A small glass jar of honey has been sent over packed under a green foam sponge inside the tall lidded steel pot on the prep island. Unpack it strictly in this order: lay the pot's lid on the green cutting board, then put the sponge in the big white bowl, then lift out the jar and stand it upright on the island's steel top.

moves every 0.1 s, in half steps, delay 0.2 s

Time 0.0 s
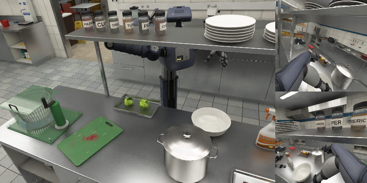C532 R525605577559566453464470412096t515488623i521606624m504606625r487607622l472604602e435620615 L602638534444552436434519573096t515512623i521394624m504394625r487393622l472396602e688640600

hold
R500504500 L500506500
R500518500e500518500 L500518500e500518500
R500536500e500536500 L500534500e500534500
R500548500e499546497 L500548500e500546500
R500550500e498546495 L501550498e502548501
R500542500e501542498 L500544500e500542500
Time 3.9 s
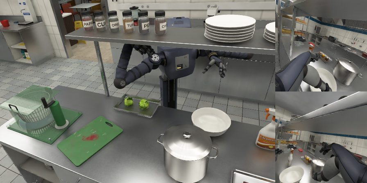C532 R507626553559565451507436424071t515504625i524590626m506590625r490540566l479539560e451680561 L602656534444552436434519573096t515512623i521394624m504394625r487393622l472396602e688659600

R513520398503528510500
R516518402505532508500
R519516413506532506500
R518514426507530505500
R519510443506526502500e460422541
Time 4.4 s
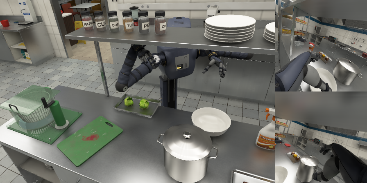C532 R509632525539572442496439421071t515504625i524590626m506590625r490540566l479539560e447679565 L602656534444552436434519573096t515512623i521394624m504394625r487393622l472396602e688659600

R511510459504522499500e474430531
R506510466504518499500e505472485
R510510461506520500500e538500435
R518512451509524499500
R523516449511528500500
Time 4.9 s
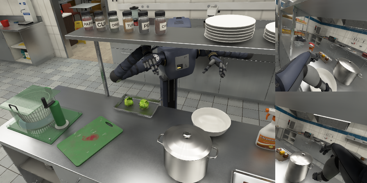C532 R512635512525576440481443420071t515504625i524590626m506590625r490540566l479539560e446667564 L602656535444552436434519573096t515512623i521394624m504394625r487393622l472396602e688659600

R523518453511528498500
R521516461511526498500
R519516464510524497500e539482463
R519516464510522497500e518462481
R520518463510520495500
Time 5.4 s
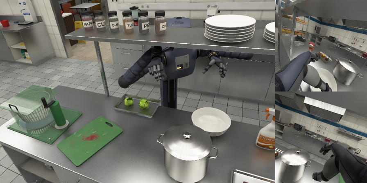C532 R516640500513581444462452421071t515504625i524590626m506590625r490540566l479539560e460667548 L603656534444552436434519573096t515512623i521394624m504394625r487393622l472396602e688659600

R523524455511522493500
R531534445514524490500e519448488
R533540431516522486500e530464481
R536546419515516482500e544496471
R535550410512510479500
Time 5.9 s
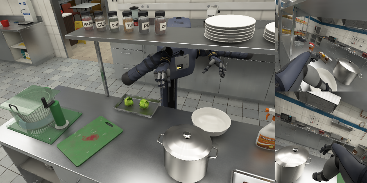C532 R523646489507587451443463427071t515504625i524590626m506590625r490540566l479539560e466656543 L602656534444552436434519573096t515512623i521394624m504394625r487393622l472396602e688659600

R528550406508504477500
R521550406506496477500
R517546406502490477500
R511542404498486476500
R511542400498484476500
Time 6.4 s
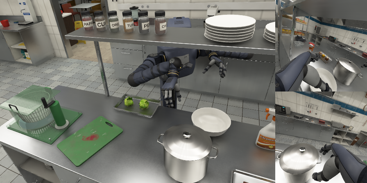C532 R532660462522589461433484428071t515504625i524590626m506590625r490540566l479539560e477660537 L602656534444552436434519573096t515512623i521394624m504394625r487393622l472396602e688659600

R506540400496482475500
R502536405494480476500
R499528421492480480500
R498518442493484485500
R498510465495490490500
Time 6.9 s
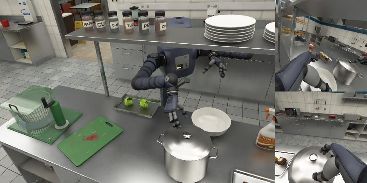C532 R535671436546582465443496418071t515504625i524590626m506590625r490540566l479539560e483665534 L602656534444552436434519573096t515512623i521394624m504394625r487393622l472396602e688659600

hold
R501500498
hold
Rm500499500
R505510498t500504500i500496500m500495500
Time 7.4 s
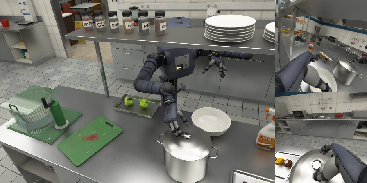C532 R535672430553578466448498414071t515504625i524590626m506590625r490540566l479539560e485666533 L602656534444552436434519573096t515512623i521394624m504394625r487393622l472396602e688659600

R512528496
R515538495t500504500i500496500m500495500
R513538492t500504500i500496500m500495500
R508526495t500504500i500496500m500495500
R504512499t500504500i500496500m500495500
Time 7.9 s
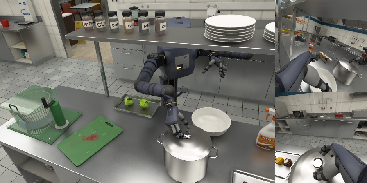C532 R537677429553578466448498414063t515507625i524586626m506585625r490540566l479539560e486668533 L602656534444552436434519573096t515512623i521394624m504394625r487393622l472396602e688659600

Rt500504500i500496500m500495500
Rt500504500i500495500
Rt500504500i500495500m500495500
Rt500504500i500495500m500494500
Rt500504500i500494500
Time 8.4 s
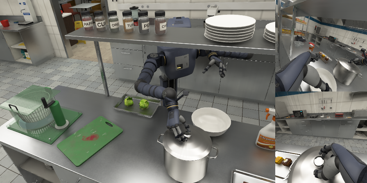C532 R538680429553578465448497414050t515514625i524579626m507580626r490540566l479539560e486670533 L602656535444552436434519573096t515512623i521394624m504394625r487393622l472396602e688659600

Rt500504500i500494500m499494500
Rt500504500i500494500m499494500
Rt500504500i500494500m499493500
Rt499500500i500499500
Rm499493499
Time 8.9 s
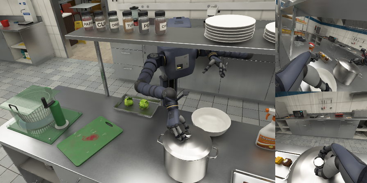C532 R538680429553577465448497415040t515519625i524571626m507577626r490540566l479539560e486670533 L602656535444552436434519573096t515512623i521394624m504394625r487393622l472396602e688659600

Rm499492499
hold
hold
Rm500494499
Rm500494500
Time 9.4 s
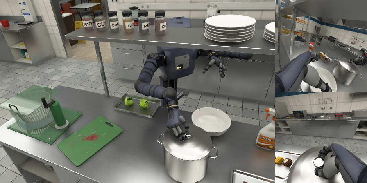C532 R538680429553577465448497414037t515518625i524570626m506570626r490540566l479539560e486670533 L602656535444552436434519573096t515512623i521394624m504394625r487393622l472396602e688659600

hold
R502498501m500495500
R502490501t501507499i499495499m499497499
R503474499t501516497i499491498m499494497r500500497l500500498
R502456501t502522495i499489497m499491496l501500497
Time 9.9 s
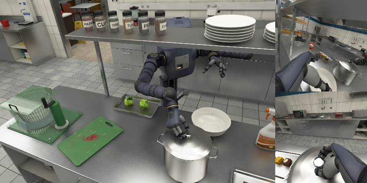C532 R538680429553578466448497415034t515518625i524570626m507565626r490540566l479539560e486669533 L602656534444552436434519573096t515512623i521394624m504394625r487393622l472396602e688659600

R499460504t503523494i499489497m500491496r500500497
R499478504m500491496r500500497l501501497
Ri498488497r500500497
Rt504521495r500500497l500500498
Rr500500497l500500498
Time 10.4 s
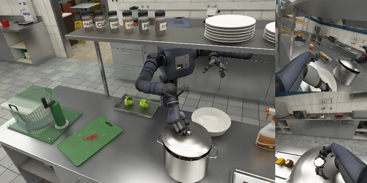C532 R538674429553578466448498414030t514521624i524569626m506564625r490540561l479540555e488666532 L602656534444552436434519573096t515512623i521394624m504394625r487393622l472396602e688659600

R487482508500504500500
R468460518500510500500r500501497l500501498
R440454529498518499500
R419466541498522499500
R405482546498522499500r499501499l500501499
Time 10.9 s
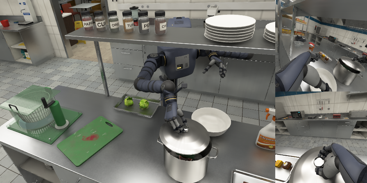C532 R532668431550577462442497419030t514521624i524569626m506564625r491541557l479541552e483664534 L603656534444552436434519573096t515512623i521394624m504394625r487393622l472396602e688659600

R400492547498522499500e431512537
R400498547500522500500
R405500546500522500500r500502499
R405500546498522499500
R402500547498522499500
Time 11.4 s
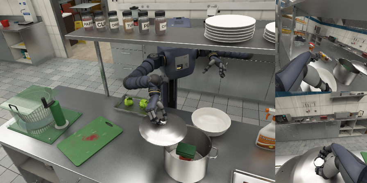C532 R505666443541576450426496433030t514521624i524569626m506564625r490542556l478542551e464666545 L602656534444552436434519573096t515512623i521394624m504394625r487393622l472396602e688659600

R400498547500522500500
R403498546500522500500
R405498546499522502500 L502500501
R405500546499522502500
R403498546498524499500
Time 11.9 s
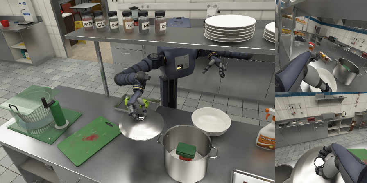C532 R477666455530576442413495450030t514521624i524569626m506564625r490543556l478542551e449665560 L602656534444552436434519573096t515512623i521394624m504394625r487393622l472396602e688659600

R403498546498524499500
R403498546498522499500
R405500546500522500500
R405504546500522500500
R406508547498524499500
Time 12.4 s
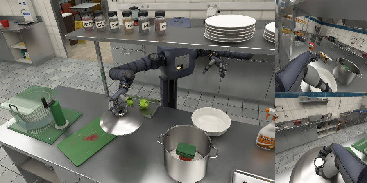C532 R453666466518574436405495468030t514521624i524569626m506564625r490543556l478542551e441662573 L602656534444552436434519573096t515512623i521394624m504394625r487393622l472396602e688659600

R407518545498524499500
R410528544499524502500
R413540541499524502500
R420552539498524499500
R425562537498524499500
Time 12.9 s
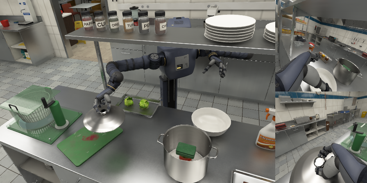C532 R424673478501574432400495492030t514521624i524569626m506564625r490543556l478542551e434656591 L602656534444552436434519573096t515512623i521394624m504394625r487393622l472396602e688659600

R430570534498524499500
R435574534498524499500e497500514
R437576533498524499500
R442578530499522502500
R447582528499520502500
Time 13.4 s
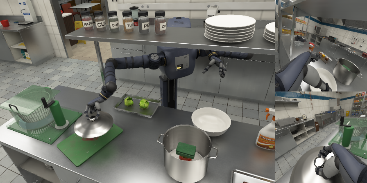C532 R404693487487572432401496514030t514521624i524569626m506564625r490543556l478542551e433654597 L602656534444552436434519573096t515512623i521394624m504394625r487393622l472396602e688659600

R460582522498516499500
R473584516500512500500
R486580510
R497570503
R501550503
